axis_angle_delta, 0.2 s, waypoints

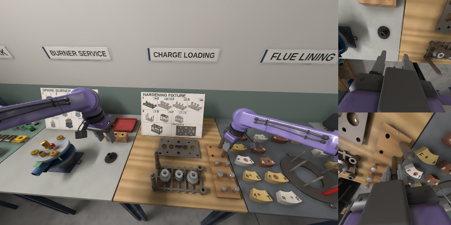R 502 -280 964, 0 0 -100, 61 -79 0, 19. L 441 310 1067, 0 0 -100, -12 -99 0, 47. Base. Camera 136 6 1483, 77 5 -63, 7 -100 0

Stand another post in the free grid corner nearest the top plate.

right position: -0.2 0.3 2.7; rotation: 0.11 -0.92 -0.37 0.1; gripper: 0.0
left position: 0.0 0.0 0.0
base: 0.0 0.0 0.0
